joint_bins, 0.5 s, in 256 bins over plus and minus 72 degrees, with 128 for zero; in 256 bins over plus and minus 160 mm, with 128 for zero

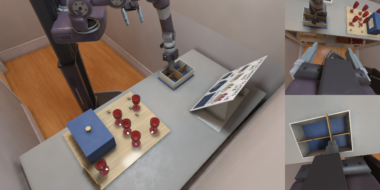R joints -5 82 -7 87 123 -18 -64, 535 -203 83, 16 -24 -96, -83 -55 0, 2. L joints -10 14 38 130 -59 -44 6, 318 9 301, 22 -65 -73, -90 -43 11, 94. Torso joints 888. Base. Camera 226 -984 845, 9 61 -79, 99 -13 1

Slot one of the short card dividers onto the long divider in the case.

128 136 129 120 127 128 130 0 128 128 128 128 128 128 128 255 128 128 128 128
